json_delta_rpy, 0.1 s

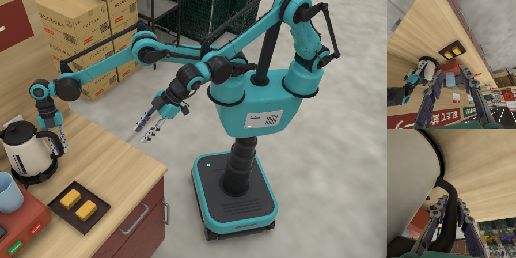R 147 -901 962, 38 7 -92, -14 99 2, 22. L 305 -573 1182, 11 -63 -77, 94 31 -11, 41. Camera 1025 -594 1987, -65 18 -74, 20 98 6

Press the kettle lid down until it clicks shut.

{"right": {"position": {"x": -0.7, "y": -0.2, "z": -1.8}, "grip": 0.00}}
